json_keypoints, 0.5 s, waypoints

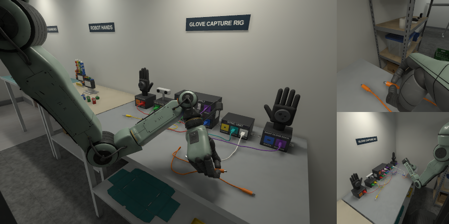R 382 -438 59, 19 -51 -84, -96 -26 -6, 0, tips 22 42 129, 25 66 131, 8 54 76, -13 51 67. Base. Camera -71 -559 467, 74 53 -40, 59 -81 1
{"arm": {"points": [359.2, -376.5, 159.7, 391.7, -435.3, 59.7, 372.4, -440.4, 58.5], "thumb": [22.2, 42.1, 128.8], "index": [24.6, 65.6, 131.3], "middle": [8.5, 53.9, 75.7], "ring": [-13.4, 51.2, 67.0]}, "base": [0.0, 0.0, 0.000]}

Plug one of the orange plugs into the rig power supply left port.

{"arm": {"points": [337.7, -249.3, 209.2, 397.6, -308.0, 122.7, 380.6, -318.4, 120.3], "thumb": [24.2, 62.2, 117.8], "index": [28.6, 46.6, 118.3], "middle": [8.4, 53.9, 75.6], "ring": [-13.4, 51.3, 66.9]}}
